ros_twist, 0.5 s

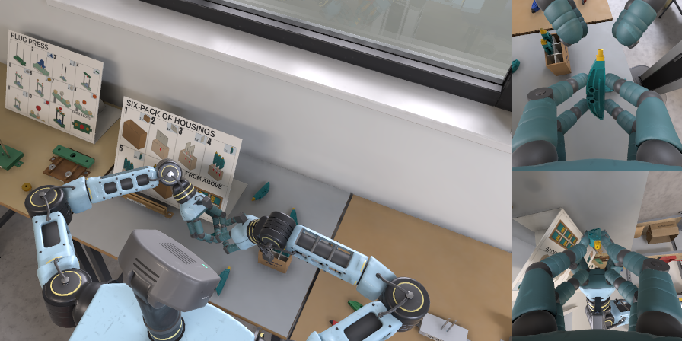R 407 15 212, 24 65 -73, -93 36 2, 22, tips 19 -19 131, 19 19 131, -19 19 131, -19 -19 131. L 424 58 154, -24 -66 -71, -94 34 0, 15, tips 19 15 131, 19 -17 131, -19 -16 131, -19 16 131. Base. Camera -229 -246 1290, 61 18 -77, 31 -95 2

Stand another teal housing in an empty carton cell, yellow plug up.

right_twist: {linear: {x: 0.001, y: 0.006, z: -0.004}, angular: {x: 0.01, y: -0.01, z: 0.01}}
right_gripper: {position: 0.022}
right_thumb: {thumb_x: 0.000, thumb_y: 0.000, thumb_z: 0.000}
right_index: {index_x: 0.000, index_y: 0.000, index_z: 0.000}
right_middle: {middle_x: 0.000, middle_y: 0.000, middle_z: 0.000}
right_ring: {ring_x: 0.000, ring_y: 0.000, ring_z: 0.000}
left_twist: {linear: {x: 0.000, y: 0.001, z: 0.000}, angular: {x: 0.00, y: 0.00, z: 0.00}}
left_gripper: {position: 0.001}
left_thumb: {thumb_x: 0.000, thumb_y: 0.000, thumb_z: 0.000}
left_index: {index_x: 0.000, index_y: 0.000, index_z: 0.000}
left_middle: {middle_x: 0.000, middle_y: 0.000, middle_z: 0.000}
left_ring: {ring_x: 0.000, ring_y: 0.000, ring_z: 0.000}
cmd_vel: {linear: {x: 0.000, y: 0.000}, angular: {z: 0.000}}
